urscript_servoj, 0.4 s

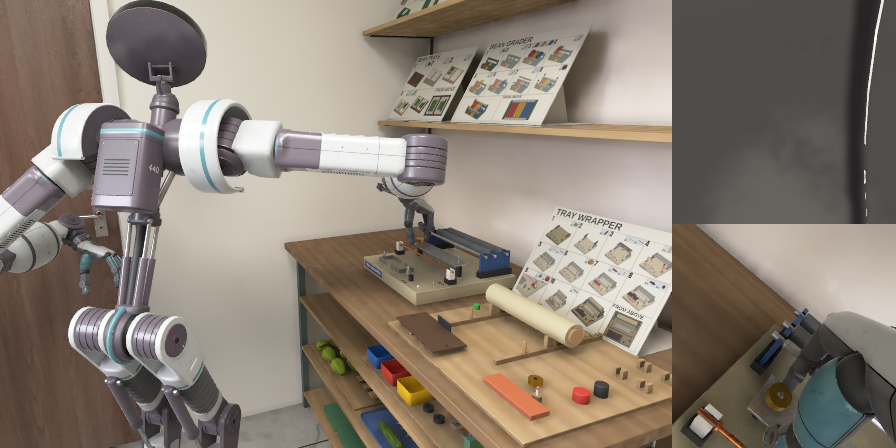R joints 63 86 -57 107 45 -63 77, 623 -627 934, 0 0 -100, 74 -67 0, 24, tips 21 29 153, 22 92 155, 9 55 92. L joints -25 31 34 130 98 -102 -63, 155 340 844, -37 -28 -89, -25 95 -19, 93, tips 21 -1 153, 30 -115 154, 6 -115 154. Torso joints 495. Base. Camera -1045 -810 1397, 93 27 -24, 28 -96 -2
servoj([1.0920, 1.4988, -0.9999, 1.8706, 0.7878, -1.1011, 1.3394]) # right
rq_move(203) # right
set_thumb([0.021, 0.029, 0.153]) # right
set_index([0.022, 0.092, 0.155]) # right
set_middle([0.009, 0.055, 0.092]) # right
servoj([-0.4421, 0.5331, 0.5917, 2.2696, 1.7076, -1.7875, -1.0958]) # left
rq_move(56) # left
set_thumb([0.021, -0.001, 0.153]) # left
set_index([0.030, -0.115, 0.154]) # left
set_middle([0.006, -0.115, 0.154]) # left
set_torso([0.495])
set_base([0.000, 0.000, 0.0000])

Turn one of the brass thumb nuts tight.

servoj([1.0632, 1.5429, -1.0065, 1.9565, 0.7646, -1.1075, 1.4123]) # right
rq_move(208) # right
set_index([0.022, 0.088, 0.155]) # right
set_middle([0.009, 0.054, 0.092]) # right
servoj([-0.4405, 0.5343, 0.5905, 2.2683, 1.7077, -1.7877, -1.0948]) # left
set_thumb([0.022, -0.002, 0.153]) # left
set_base([0.000, 0.000, -0.0005])
